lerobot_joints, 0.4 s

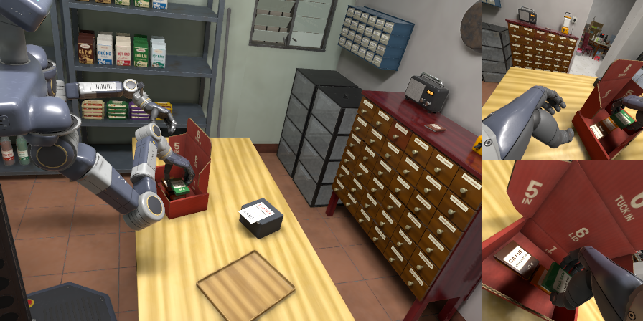R joints 13 46 -71 94 8 -96 56, 496 -28 918, -1 -16 -99, 100 0 -1, 50, tips 15 12 125, 21 77 126, 4 77 125, -13 75 122, -27 73 109. L joints 71 63 -83 80 112 -54 1, 536 236 998, -10 -76 -64, -99 13 0, 45, tips 15 -17 124, 21 -76 125, 4 -77 125, -13 -77 122, -27 -79 109. Torso joints 621. Base. Camera 23 -1070 1727, 50 70 -51, 85 -50 15
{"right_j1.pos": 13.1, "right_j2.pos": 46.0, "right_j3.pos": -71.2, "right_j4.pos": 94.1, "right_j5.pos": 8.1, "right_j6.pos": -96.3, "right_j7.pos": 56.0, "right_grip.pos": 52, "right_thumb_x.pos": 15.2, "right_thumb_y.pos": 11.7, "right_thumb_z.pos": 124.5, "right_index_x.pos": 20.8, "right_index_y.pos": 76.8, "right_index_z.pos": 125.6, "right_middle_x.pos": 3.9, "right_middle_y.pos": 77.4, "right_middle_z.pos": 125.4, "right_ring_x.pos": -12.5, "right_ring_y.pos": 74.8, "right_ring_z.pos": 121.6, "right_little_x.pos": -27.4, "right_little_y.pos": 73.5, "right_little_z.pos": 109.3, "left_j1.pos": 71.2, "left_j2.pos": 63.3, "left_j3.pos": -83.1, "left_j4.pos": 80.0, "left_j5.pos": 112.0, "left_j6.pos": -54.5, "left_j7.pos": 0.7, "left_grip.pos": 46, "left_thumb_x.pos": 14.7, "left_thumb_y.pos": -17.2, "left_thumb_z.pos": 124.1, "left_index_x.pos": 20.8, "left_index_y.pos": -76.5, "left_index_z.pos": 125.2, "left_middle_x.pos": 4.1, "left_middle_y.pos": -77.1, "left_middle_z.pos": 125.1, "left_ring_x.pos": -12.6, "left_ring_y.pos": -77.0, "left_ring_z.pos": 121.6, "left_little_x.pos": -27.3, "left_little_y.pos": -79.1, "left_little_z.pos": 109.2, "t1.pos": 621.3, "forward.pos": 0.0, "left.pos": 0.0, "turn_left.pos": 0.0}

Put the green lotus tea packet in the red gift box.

{"right_j1.pos": 14.3, "right_j2.pos": 42.0, "right_j3.pos": -74.6, "right_j4.pos": 86.8, "right_j5.pos": 4.4, "right_j6.pos": -86.5, "right_j7.pos": 57.5, "right_grip.pos": 37, "right_thumb_x.pos": 15.2, "right_thumb_y.pos": 18.9, "right_thumb_z.pos": 123.5, "right_index_x.pos": 20.7, "right_index_y.pos": 71.6, "right_index_z.pos": 125.1, "right_middle_x.pos": 3.9, "right_middle_y.pos": 75.2, "right_middle_z.pos": 125.0, "right_ring_x.pos": -12.6, "right_ring_y.pos": 74.1, "right_ring_z.pos": 121.9, "right_little_x.pos": -27.4, "right_little_y.pos": 73.3, "right_little_z.pos": 109.3, "left_j1.pos": 71.2, "left_j2.pos": 63.3, "left_j3.pos": -83.1, "left_j4.pos": 80.0, "left_j5.pos": 112.1, "left_j6.pos": -54.5, "left_j7.pos": 0.7, "left_grip.pos": 47, "left_thumb_x.pos": 14.8, "left_thumb_y.pos": -17.2, "left_thumb_z.pos": 124.1, "left_index_x.pos": 20.7, "left_index_y.pos": -76.3, "left_index_z.pos": 125.2, "left_middle_x.pos": 4.1, "left_middle_y.pos": -77.1, "left_middle_z.pos": 125.0, "left_ring_x.pos": -12.6, "left_ring_y.pos": -77.0, "left_ring_z.pos": 121.6, "left_little_x.pos": -27.4, "left_little_y.pos": -79.2, "left_little_z.pos": 109.2, "t1.pos": 620.8, "forward.pos": 0.0, "left.pos": 0.2, "turn_left.pos": 0.0}
